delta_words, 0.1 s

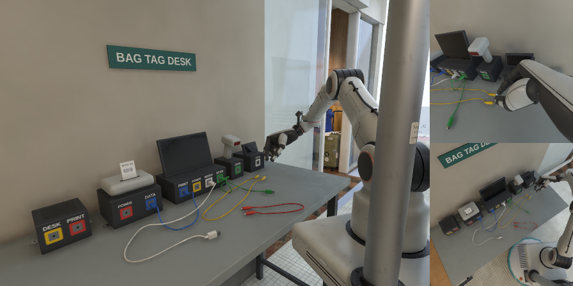R 263 323 1127, -45 71 -55, -74 6 67, 0, tips 21 53 177, 23 80 179, 9 62 105, -14 57 94, -30 56 84. Base. Camera 1268, -1 20 98, 100 5 0

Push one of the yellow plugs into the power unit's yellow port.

R left 9 down 10 near 10 tipaway 0 open 5t500494500i500506500m500500500r500500500l500499499
